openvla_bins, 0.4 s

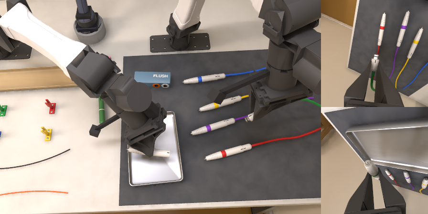R -29 109 711, 59 67 46, 7 -61 79, 17. L 204 15 615, 19 61 77, -16 -75 64, 15. Camera 758, -4 -44 -90

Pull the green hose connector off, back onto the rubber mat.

134 149 138 134 127 100 23 144 189 143 128 102 152 16
